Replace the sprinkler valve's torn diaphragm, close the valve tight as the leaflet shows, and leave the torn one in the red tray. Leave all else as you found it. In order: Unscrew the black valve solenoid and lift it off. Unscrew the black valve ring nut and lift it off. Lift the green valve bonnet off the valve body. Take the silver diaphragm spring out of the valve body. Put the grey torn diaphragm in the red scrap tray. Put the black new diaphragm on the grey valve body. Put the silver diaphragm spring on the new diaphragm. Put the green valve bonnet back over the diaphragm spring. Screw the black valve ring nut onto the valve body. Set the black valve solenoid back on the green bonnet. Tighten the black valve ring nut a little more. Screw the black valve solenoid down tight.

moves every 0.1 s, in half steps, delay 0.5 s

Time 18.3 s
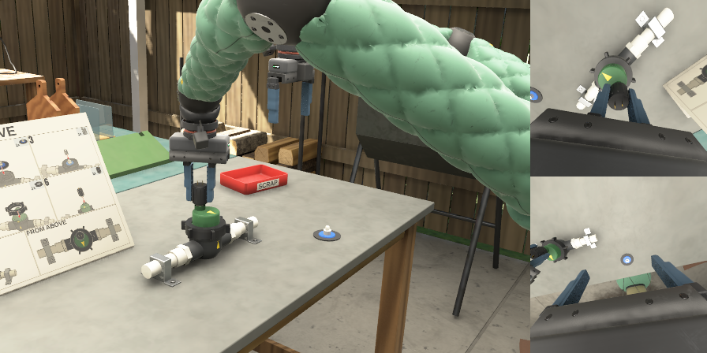C518 R515566561500600500562500579110e625530621 L470601519500600500401500510036e509499406

L502496500500592500500
L502498498500602500500e469552496
L502496500500604500500
L504496499500604500500
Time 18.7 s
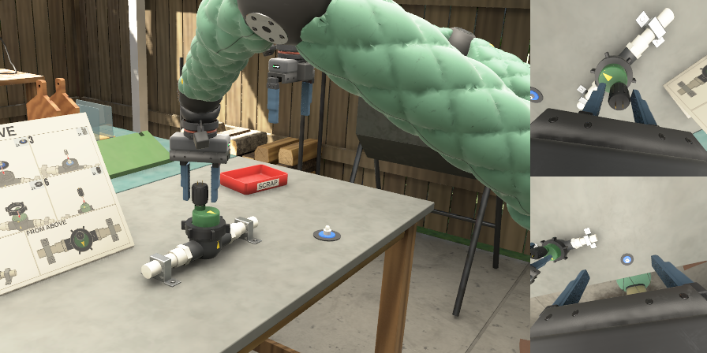C518 R515566561500600500562500579110e625530621 L470601519500600500401500512045e509499406

L504496501500604500500
L504498501500604500500e476544503
L502496500500604500500
L502498500500602500500
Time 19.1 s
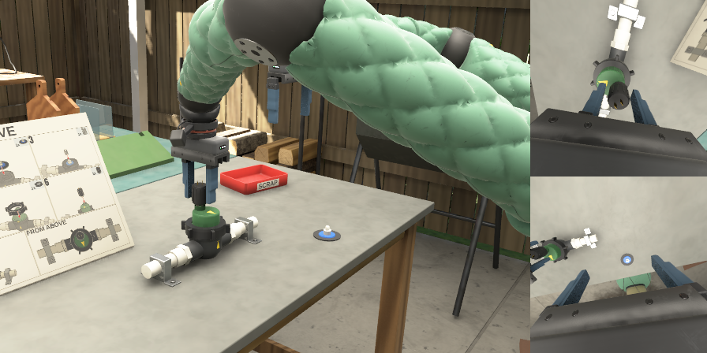C518 R515566561500600500562500579110e625530621 L470601519500600500424500565045e505505403

L502496500500602500500e483536506
L504496499500602500500
L504496499500602500500
L504498501500602500500e485532510
